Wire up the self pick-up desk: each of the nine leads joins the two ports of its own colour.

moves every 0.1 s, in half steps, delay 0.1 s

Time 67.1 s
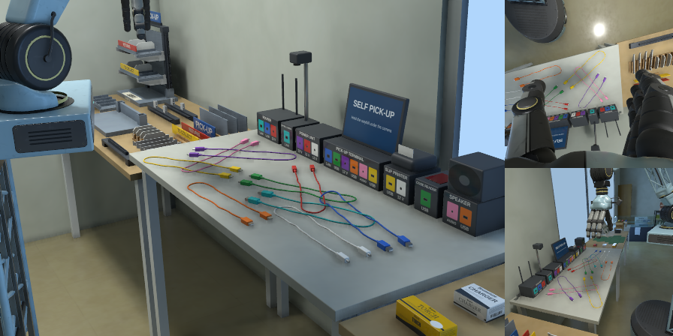C519 R412566764500600500479500598152t500408676i530590678m500590678r470590678e417450658

hold
Ri500503499r500503499
Ri500513494r500513494
Ri500520490r500520490
Ri500528482r500528482
Ri500522485r500522485
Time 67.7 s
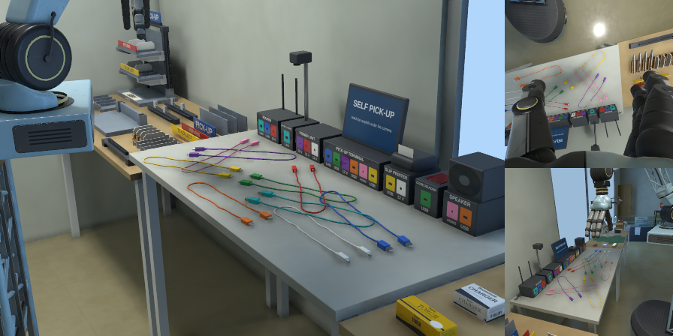C519 R412566764500600500479500598152t500408676i530609669m500590678r470609669e417450658

Ri500515489r500515489
Ri500508494r500508494
hold
hold
R510506488t500504500m500497500
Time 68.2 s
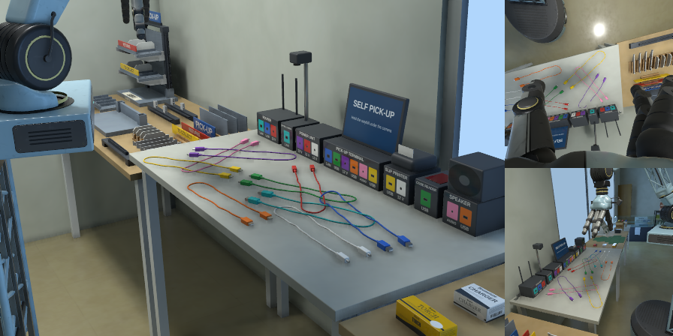C519 R412566764500600500479500598152t500407676i530625657m500590678r470625657e417450658

R525516469500498500500t500507500m500493500
R544528447500494500500t500510500m500490500
R561536428500490500500t500511500m500489500
R571542416500488500500t500510499m500490499
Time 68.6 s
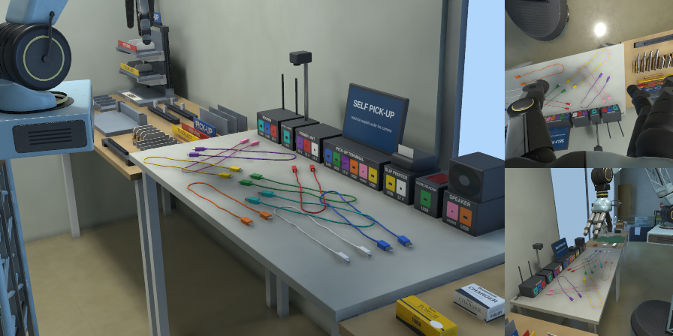C519 R420571754500600500475500597139t500417676i530625657m500580679r470625657e418448652

R575546410501486497500t500508499m500490499
R576548407501484497500t500506499m500490499
R576548407499482498500t500506500m500489500
R576548407499482498500t500507500m500489500
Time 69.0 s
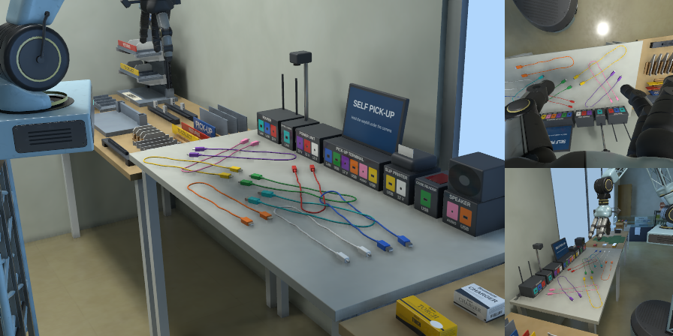C519 R435581736501600501464499593118t500426676i530625657m500567678r470625657e421445642

R579548409499482498500t500508500m500488500
R577546409499482498500t500508500m500488500
R577546409499482498500t500509500m500488500
R575548410499484498500t500509500m500488500
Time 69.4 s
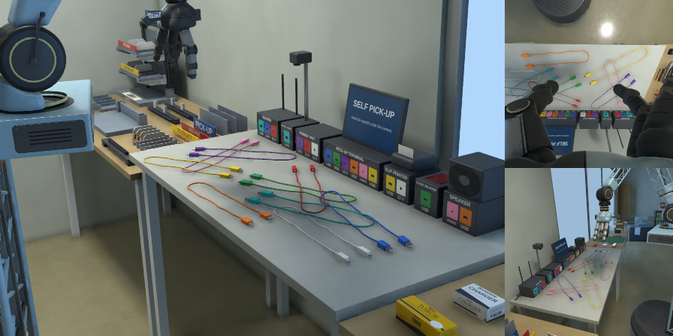C519 R451591717502600501452500588095t500434676i530625657m500553678r470625657e426444634

R573546411500486500500t500509500m500488500
R567542417500488500500t500509500m500488500
R561536428499490498500t500509500m500488500
R547530444499494498500t500509500m500488500
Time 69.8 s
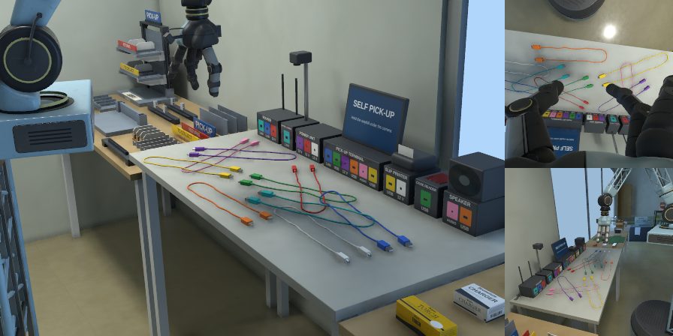C519 R465599700502600502445499583072t500444676i530625657m500539678r470625657e432446627

R535524457499496498500t500509500m500488500
R522514473t500511500m500489500
R510504488t500512500m500489500
Rt500512500m500496500
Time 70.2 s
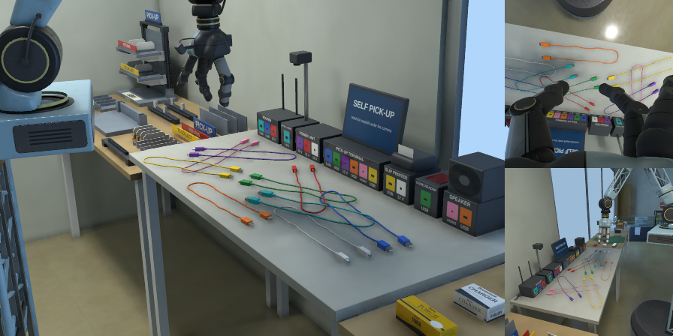C519 R470603694502600502443500582047t500455676i530625657m500525678r470625657e435447625

Rt500512500m500496500
R500500500t500512500m500498500
Rt500512499
Rt500512499
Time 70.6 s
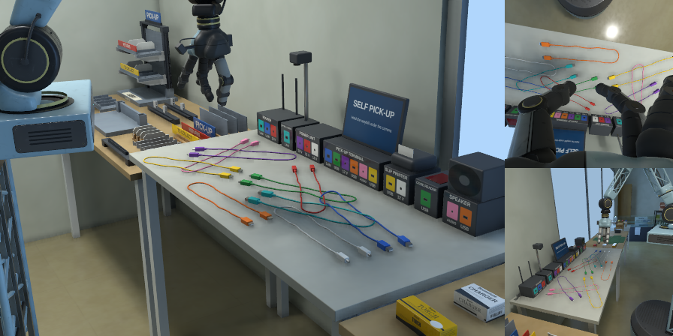C519 R470603694502600502443500582030t500468676i530625657m500522678r470625657e434447625

Rt500505498i500498501m500491497r500498501
Rt500501500i500499500m500499500r500499500
Rt500501501i500500499r500500499 B501500505
Rt500503500i500501499m500497500r500501499 B502500515
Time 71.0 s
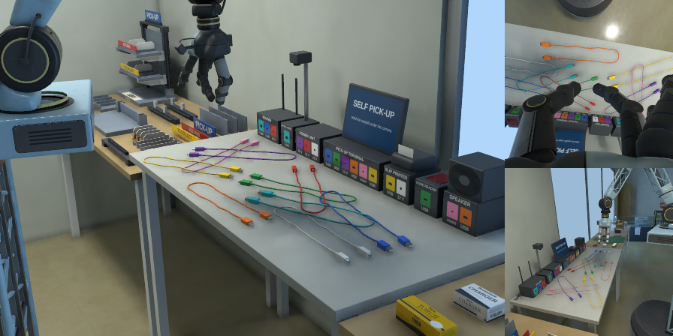C519 R470603695502600502443500582022t500473675i530623658m500519677r470623658e434447625

Rt500515495i500498502m500479491r500498502 B504500527
R499500503t500501500i500501500m500502501r500501500 B506500538
Rt500500501 B508500548
R498500501 B509500557
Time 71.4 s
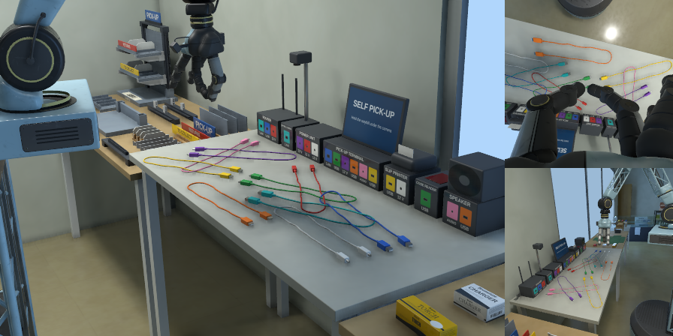C519 R462603705502600502435500576013t500479675i530625657m500515676r470625657e434447632

R498500501 B510501565
B511501572
B512501576
R500500500 B513501578
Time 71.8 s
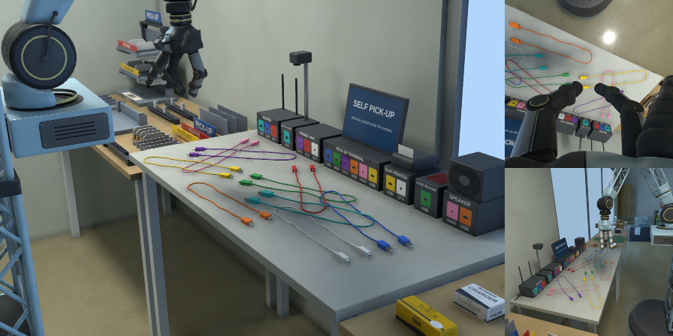C519 R444603724502600502422500562020t500477676i530625657m500520678r470625657e431447647

B513501580
B513501580
B512501578
B511501574
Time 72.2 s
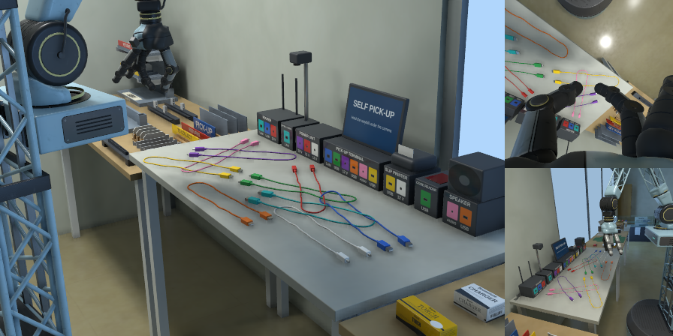C519 R420603740501600502410500543020t500477676i530625657m500520678r470625657e424447662

B510501568
B510501561
B509501553
B507500544
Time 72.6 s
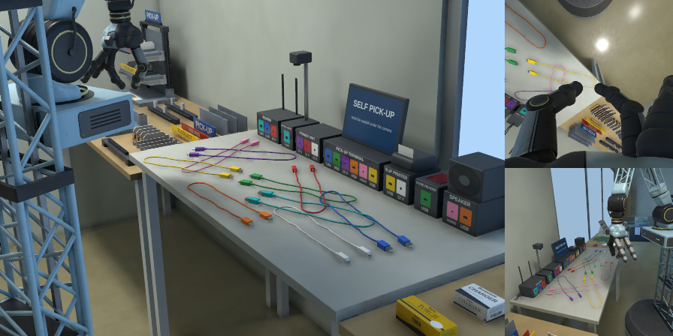C519 R399603749501600503404500526020t500477676i530625657m500520678r470625657e417447673

B505500533
B503500522
R504500499 B502500511
hold
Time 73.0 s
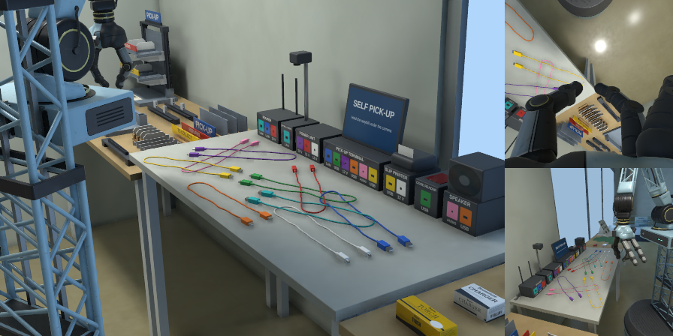C519 R390603751501600503402500520020t500477676i530625657m500520678r470625657e413447677

hold
hold
hold
R526500497
R555504494500498500500
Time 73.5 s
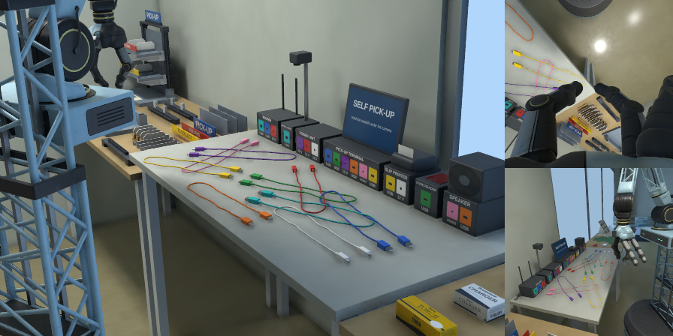C519 R391603751501600503402500519020t500477676i530625657m500521678r470625657e414447676

R589516492500496500500
R605530491500494500500
R618540490500492500500
R620544489502490499500
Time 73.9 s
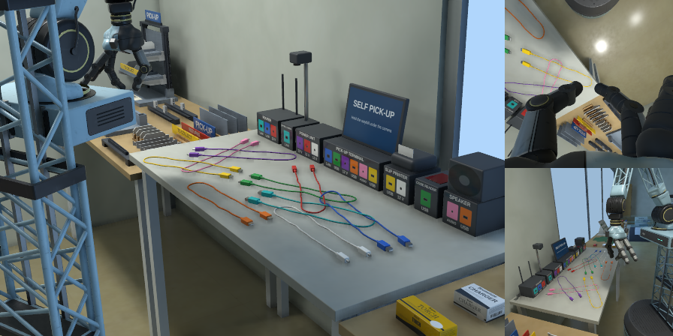C519 R406606750501600503401500517020t500477676i530625657m500521678r470625657e421448675

R620542489502490499500
R617542488502490499500
R620542489502490499500
R619544487502490499500
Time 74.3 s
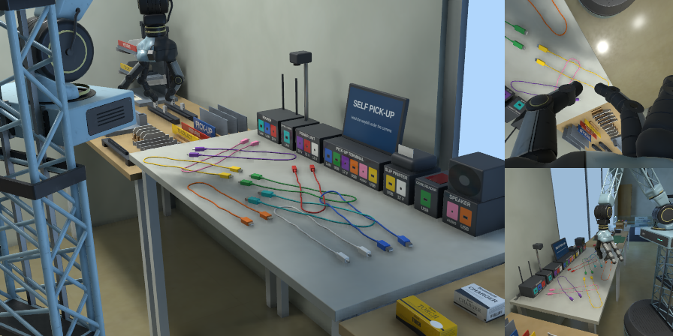C519 R430615747500600503400500510020t500477676i530625657m500521678r470625657e435453675

R620542489501488497500
R618542490501488497500
R618542490502488499500
R619544487502488499500
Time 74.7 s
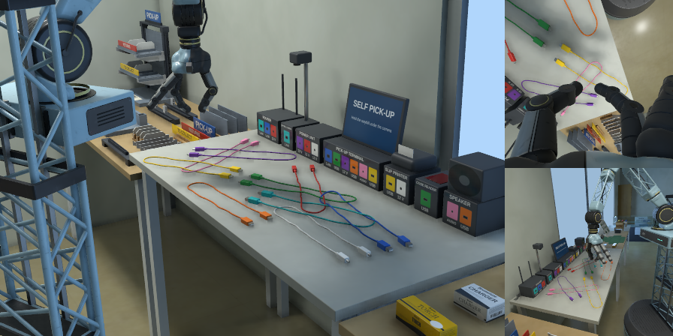C519 R457624745500600504400500501020t500477676i530625657m500521678r470625657e455464673

R622542489502488499500
R620542489501488497500
R618542490501490497500
R618544490502490499500
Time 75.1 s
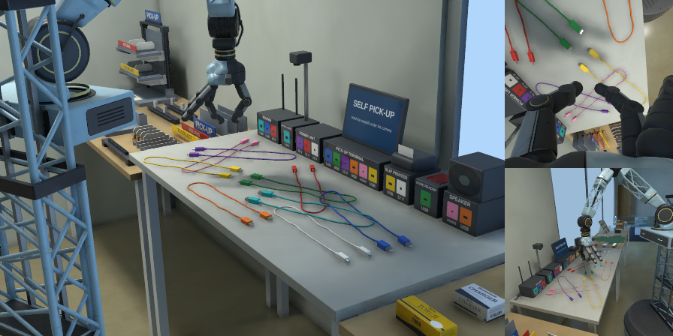C519 R482633742499600505400500492020t500477676i530625657m500521678r470625657e470475669

R620542489502490499500
R619544487502490499500
R616544491501490497500
R610548491501492497500
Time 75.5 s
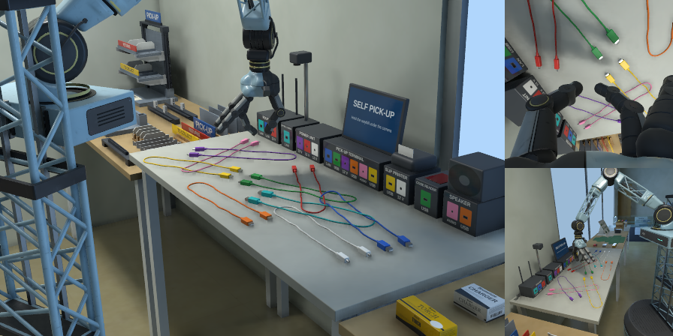C519 R506642740498600505401499485020t500477676i530625657m500521678r470625657e484488663

R593552493502494499500
R574554494502496499500
R544552497
R519546499
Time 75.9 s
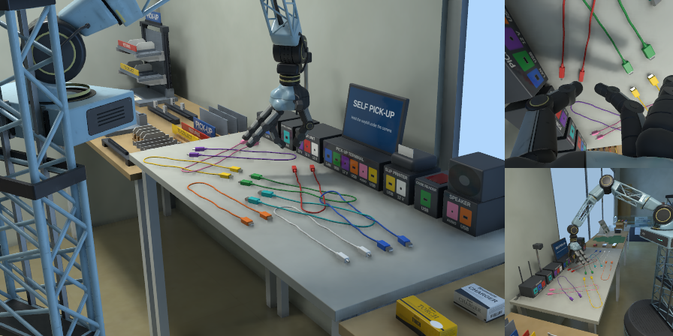C519 R524653738498600506402499480020t500477676i530625657m500521678r470625657e493502661

R503528501501500497500
hold
R498500501
hold
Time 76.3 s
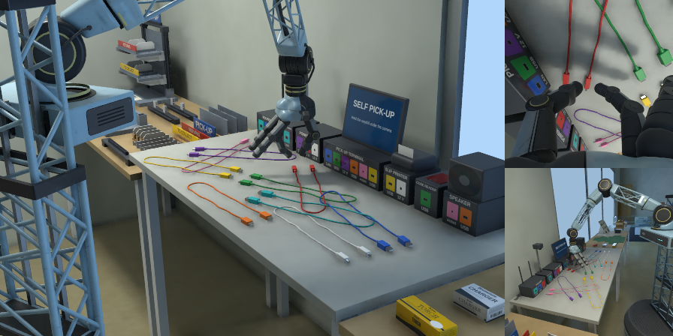C519 R525658738499600506402500480020t500477676i530625657m500521678r470625657e494504662

hold
hold
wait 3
R498516507500498500500
R496532512
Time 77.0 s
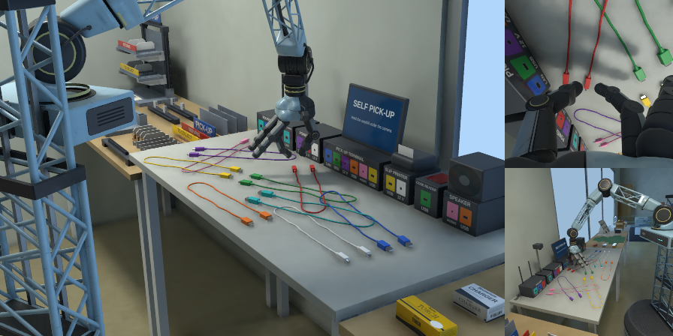C519 R525658738499600506402500480020t500477676i530625657m500521678r470625657e494504663

R496542512500496500500
R498534507
R498520501
R500508500
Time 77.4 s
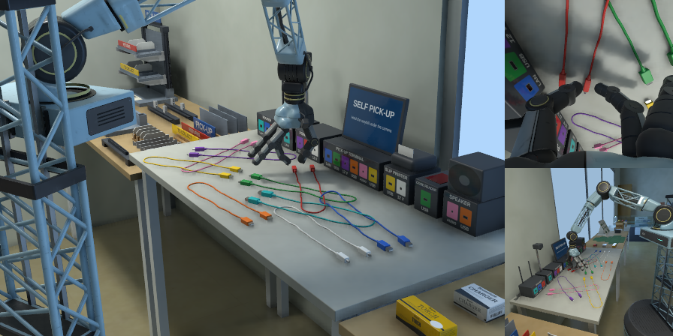C519 R524665740499600506402500478020t500477676i530625657m500521678r470625657e496510666

hold
hold
hold
R500502500
R500506500
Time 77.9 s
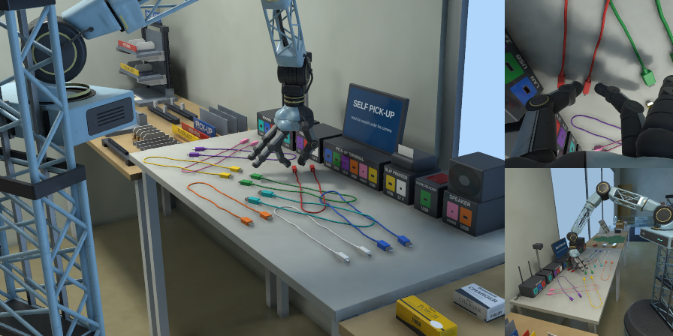C519 R524666740499600506402500478020t500477676i530625657m500521678r470625657e496510666

R500510500
R500510500
R500510500
R500510500
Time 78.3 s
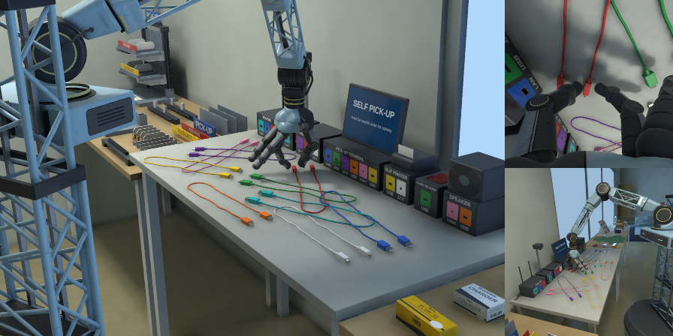C519 R525668740499600506402500478020t500477676i530625657m500521678r470625657e496511666

R498510501
R498510501
R498510501
R500510500
